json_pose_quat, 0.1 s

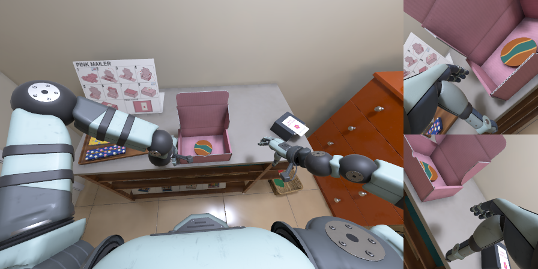R 381 -292 949, 16 7 -98, 93 33 18, 81, tips 13 -11 103, 18 87 105, 3 89 106, -11 90 102. L 429 87 918, 0 -1 -100, -100 -1 0, 81, tips 13 17 100, 17 -95 101, 3 -96 102, -11 -97 98. Base. Head -4 56. Camera 125 -7 1498, 56 -4 -83, -7 -100 0
{"right": {"position": [0.381, -0.292, 0.949], "rotation": [0.047, 0.574, 0.814, 0.075], "gripper": 0.081, "thumb": [0.013, -0.011, 0.103], "index": [0.018, 0.087, 0.105], "middle": [0.003, 0.089, 0.106], "ring": [-0.011, 0.090, 0.102]}, "left": {"position": [0.429, 0.087, 0.918], "rotation": [0.004, 0.709, -0.705, 0.006], "gripper": 0.081, "thumb": [0.013, 0.017, 0.100], "index": [0.017, -0.095, 0.101], "middle": [0.003, -0.096, 0.102], "ring": [-0.011, -0.097, 0.098]}, "base": [0.000, 0.000, 0.000], "head": [-0.070, 0.976]}

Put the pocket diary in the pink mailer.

{"right": {"rotation": [0.047, 0.573, 0.815, 0.075], "thumb": [0.013, -0.010, 0.104], "index": [0.018, 0.089, 0.105], "middle": [0.003, 0.089, 0.105]}, "left": {"position": [0.434, 0.145, 0.920], "rotation": [0.005, 0.712, -0.702, 0.005], "thumb": [0.012, 0.017, 0.099], "ring": [-0.011, -0.096, 0.098]}}
